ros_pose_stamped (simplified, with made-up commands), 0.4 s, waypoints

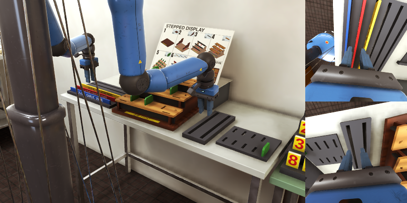R 422 -367 118, 17 -2 -99, 13 99 1, 28. L 542 351 102, 0 0 -100, 98 -18 0, 27. Base. Camera -678 -716 636, 81 44 -39, 48 -88 0
right_pose: {position: {x: 0.4220, y: -0.3666, z: 0.1178}, orientation: {x: 0.066, y: 0.994, z: -0.003, w: 0.086}}
right_gripper: {position: 0.0278}
left_pose: {position: {x: 0.5424, y: 0.3509, z: 0.1023}, orientation: {x: 0.768, y: 0.641, z: 0.002, w: 0.002}}
left_gripper: {position: 0.0265}
base: {forward: 0.0000, left: 0.0000, turn_left: 0.000}

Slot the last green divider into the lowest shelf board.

right_pose: {position: {x: 0.3986, y: -0.5161, z: 0.1003}, orientation: {x: 0.079, y: 0.993, z: -0.006, w: 0.086}}
left_pose: {position: {x: 0.5425, y: 0.3511, z: 0.1021}, orientation: {x: 0.768, y: 0.641, z: 0.002, w: 0.001}}
base: {forward: 0.0000, left: -0.0001, turn_left: 0.000}
